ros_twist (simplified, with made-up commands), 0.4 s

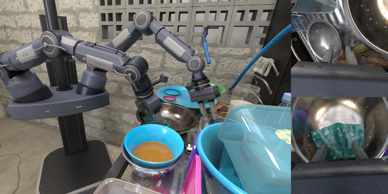R 504 329 810, -2 39 -92, 100 5 0, 68. L 589 541 817, 46 9 -88, -87 -17 -47, 32. Camera 946 57 1108, -83 42 -37, 44 90 3

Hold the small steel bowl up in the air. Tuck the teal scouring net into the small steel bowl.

right_twist: {linear: {x: -0.002, y: 0.023, z: -0.051}, angular: {x: 0.00, y: 0.00, z: 0.00}}
right_gripper: {position: 0.068}
left_twist: {linear: {x: 0.022, y: 0.004, z: -0.043}, angular: {x: 0.00, y: 0.00, z: 0.00}}
left_gripper: {position: 0.032}
